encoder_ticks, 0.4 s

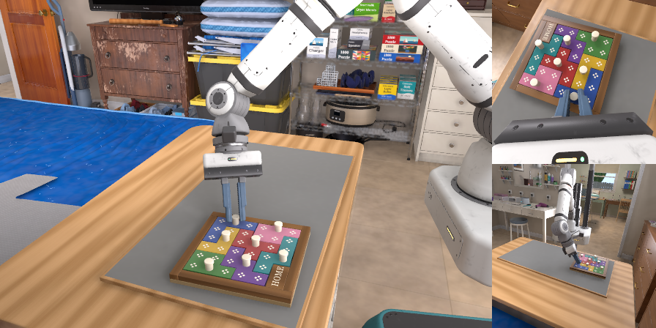R joints -8 41 96 38 55 57, 594 185 45, -14 49 -86, 96 26 -1, 14. Torso joints 391. Camera 475 838 462, 13 -90 -42, -99 -15 0
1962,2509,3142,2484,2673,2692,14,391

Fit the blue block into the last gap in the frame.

1962,2510,3142,2484,2673,2692,29,391
